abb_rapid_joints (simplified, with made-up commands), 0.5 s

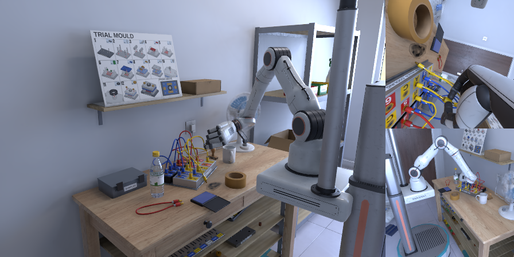R joints 30 41 107 -81 -97 -14, 617 -19 173, 76 51 -40, -56 83 0, 0, tips 26 51 155, 26 79 158, 9 64 89, -14 61 79, -31 60 72. Torso joints 554. Base. Camera -319 1084 641, 66 -71 -25, -74 -68 0
MoveAbsJ [30.1,40.7,107.3,-81.5,-97.4,-14.4], v10, fine, tool0;
g_MoveTo 0.0;
Set_thumb [26.2,50.8,154.8];
Set_index [25.9,79.2,157.8];
Set_middle [9.2,64.0,88.6];
Set_ring [-14.0,61.1,79.4];
Set_little [-31.4,59.6,72.2];
Set_torso [554.2];
Set_base [0.0,0.0,0.0];

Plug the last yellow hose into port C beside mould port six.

MoveAbsJ [28.4,51.2,100.5,-78.4,-94.9,-19.6], v150, fine, tool0;
Set_thumb [31.0,81.8,134.6];
Set_index [32.5,50.2,137.8];
Set_middle [9.2,64.0,88.7];
Set_ring [-14.2,61.0,79.0];
Set_little [-30.8,59.7,72.4];
Set_base [0.0,0.1,0.0];
